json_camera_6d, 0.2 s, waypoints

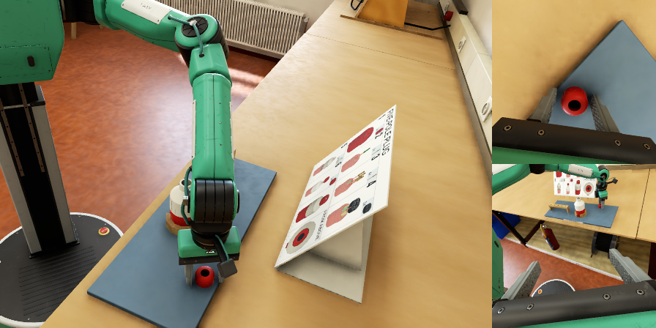R -671 -163 545, 75 40 52, 18 64 -75, 110. L -82 227 730, -13 79 60, -97 2 -24, 54. Camera 652, 13 -79 -60
{"right": {"position": [-0.671, -0.163, 0.545], "rotation": [0.637, -0.652, -0.410, 0.176, 0.641, -0.747], "gripper": 0.110}, "left": {"position": [-0.082, 0.227, 0.730], "rotation": [0.200, 0.610, -0.767, -0.971, 0.020, -0.237], "gripper": 0.054}}

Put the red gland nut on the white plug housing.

{"right": {"position": [-0.670, -0.163, 0.545], "rotation": [0.638, -0.652, -0.410, 0.175, 0.641, -0.747], "gripper": 0.110}, "left": {"position": [-0.082, 0.228, 0.732], "rotation": [0.200, 0.611, -0.766, -0.971, 0.020, -0.237], "gripper": 0.014}}
